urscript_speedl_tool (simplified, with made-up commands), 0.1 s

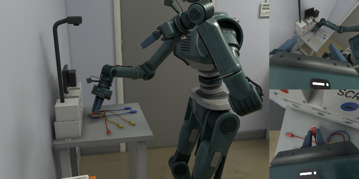R -208 503 1301, -35 89 -29, -63 0 78, 16. L 74 129 984, -57 50 65, 74 -3 67, 110. Base. Camera 576, -1 29 96, 100 2 0

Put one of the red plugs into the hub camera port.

right: speedl(in_tool([-0.052, 0.124, -0.020, -0.29, 0.03, 0.56]), a=5)
right: rq_move(254)
left: speedl(in_tool([0.000, 0.000, 0.000, 0.00, 0.00, 0.00]), a=5)
left: rq_move(0)
set_base([0.000, 0.000, 0.00])
